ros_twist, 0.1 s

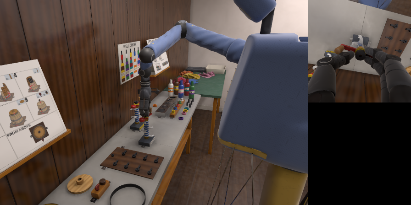R 648 8 220, 0 0 -100, -32 95 0, 29, tips 0 -26 177, 15 24 177, -15 26 179. Base. Camera 10 971 736, 48 -80 -36, -86 -51 -1

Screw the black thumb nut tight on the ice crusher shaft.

twist: {linear: {x: 0.001, y: -0.004, z: 0.024}, angular: {x: 0.08, y: -0.12, z: 1.45}}
gripper: {position: 0.030}
thumb: {thumb_x: 0.000, thumb_y: 0.000, thumb_z: 0.000}
index: {index_x: 0.000, index_y: 0.000, index_z: 0.000}
middle: {middle_x: 0.000, middle_y: 0.000, middle_z: 0.000}
cmd_vel: {linear: {x: 0.000, y: 0.000}, angular: {z: 0.00}}
